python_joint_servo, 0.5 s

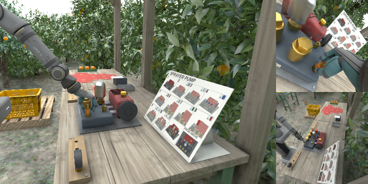R joints -6 29 -10 115 13 -1 -4, 532 -24 89, 2 1 -100, 98 -18 1, 14, tips 13 24 104, 20 50 104, 6 51 104. Torso joints 587. Base. Camera 456 -864 412, 35 90 -27, 93 -36 3
arm.servo_j([-0.105, 0.498, -0.177, 2.010, 0.225, -0.012, -0.062])
arm.gripper.move(0.014)
arm.move_thumb(0.013, 0.024, 0.104)
arm.move_index(0.020, 0.050, 0.104)
arm.move_middle(0.006, 0.051, 0.104)
torso.move(0.587)
base.move(0.000, 0.000, 0.000)

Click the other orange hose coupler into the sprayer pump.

arm.servo_j([-0.124, 0.476, -0.198, 2.021, 0.226, 0.011, -0.060])
arm.gripper.move(0.000)
arm.move_thumb(0.015, 0.041, 0.098)
arm.move_index(0.019, 0.044, 0.102)
arm.move_middle(0.005, 0.043, 0.102)
